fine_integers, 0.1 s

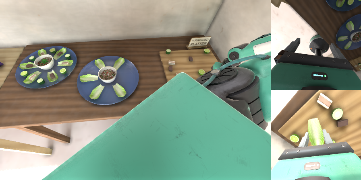R 128 -667 71, 0 0 -100, 87 48 0, 49. L 609 202 351, 0 0 -100, 0 -100 0, 110. Head -40 58. Camera 106 -46 643, 40 -34 -85, -64 -77 0
12801,-66659,7150,15938,27035,-49,4879,60910,20195,35051,-31405,-9,31,11000,-6996,10106

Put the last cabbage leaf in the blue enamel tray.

13266,-66280,7346,16156,26863,-59,4673,60922,20184,35048,-31415,-11,34,11000,-6994,10106
